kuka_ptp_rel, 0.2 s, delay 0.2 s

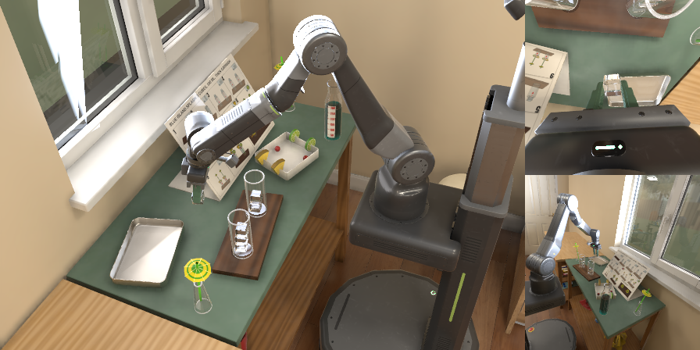R joints -34 40 81 -3 49 17, 565 253 165, 16 6 -99, -33 94 0, 30. Torso joints 469. Base. Camera -104 1158 1220, 34 -66 -67, -91 -41 -6

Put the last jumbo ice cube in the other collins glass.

PTP_REL {A1 1.62, A2 -5.65, A3 6.52, A4 -0.13, A5 -1.10, A6 0.73}
GRIP(27.6)
